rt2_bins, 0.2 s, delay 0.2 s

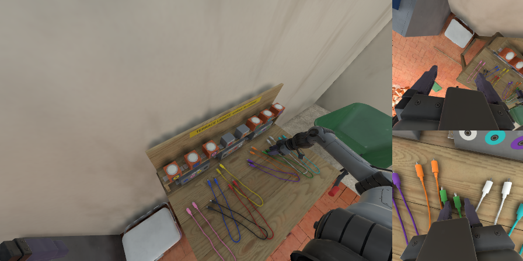R 276 -695 17, 37 14 -92, 35 -94 0, 33. L 321 210 478, 0 0 -100, 38 -92 0, 94. Base. Camera 221 -44 779, 50 -36 -79, -58 -81 0

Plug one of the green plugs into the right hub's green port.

0 128 128 128 128 128 128 255 128 128 128 128 128 128 0 128 128 128
